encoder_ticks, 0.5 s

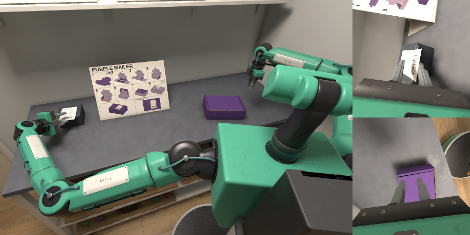R joints 111 22 -105 76 -69 88 -45, 675 -102 188, 0 0 -100, -99 -11 0, 28. L joints 126 117 -112 66 131 -60 -148, 369 883 94, 90 -11 -42, -43 -17 -89, 32. Torso joints 509. Base. Camera -269 270 747, 74 4 -67, 9 -99 4
3314,2296,850,2910,1262,3050,1531,28,3483,3374,770,2801,3534,1368,369,32,509,0,0,2048

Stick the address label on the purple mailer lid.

3314,2296,850,2909,1262,3050,1531,28,3484,3372,768,2800,3535,1368,369,0,509,0,0,2048
